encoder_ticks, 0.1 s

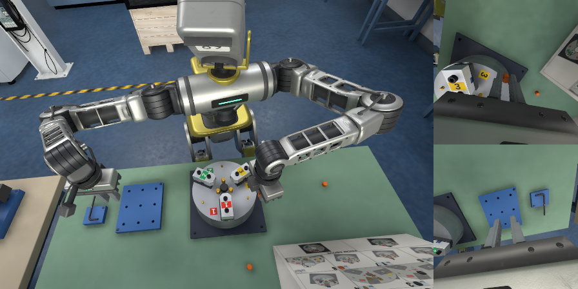R joints 113 94 -88 122 -78 111 41, 289 -401 182, 0 -1 -100, -17 -99 1, 20. L joints 104 21 -96 108 -77 86 1, 365 27 123, 0 0 -100, 100 10 0, 15. Torso joints 327. Base. Camera 603 -133 757, -58 9 -81, 23 97 -6
3334,3113,1042,3441,1162,3316,2513,20,3237,2289,960,3280,1170,3024,2064,15,327,0,0,2048

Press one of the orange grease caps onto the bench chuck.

3335,3112,1043,3440,1163,3317,2514,20,3249,2230,979,3243,1191,3034,2088,0,326,0,0,2048
